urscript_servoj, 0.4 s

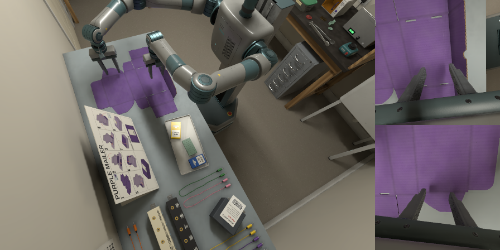R joints 95 29 -98 62 -78 88 -40, 748 -248 42, -6 8 -100, 95 -29 -8, 60. L joints 101 8 -95 98 -80 82 -6, 534 -84 78, 1 -4 -100, -99 10 -1, 60. Torso joints 588. Base. Camera 815 545 960, -28 -27 -92, -85 52 11
servoj([1.6611, 0.5105, -1.7034, 1.0890, -1.3664, 1.5383, -0.7021]) # right
rq_move(136) # right
servoj([1.7663, 0.1329, -1.6628, 1.7124, -1.3995, 1.4355, -0.1072]) # left
rq_move(136) # left
set_torso([0.588])
set_base([0.000, 0.000, 0.0000])

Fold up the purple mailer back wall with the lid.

servoj([1.6166, 0.3417, -1.7228, 0.6597, -1.3910, 1.5816, -0.9220]) # right
servoj([1.6861, 0.0976, -1.7352, 1.6899, -1.4766, 1.4017, -0.0867]) # left
set_base([0.000, 0.000, -0.0001])
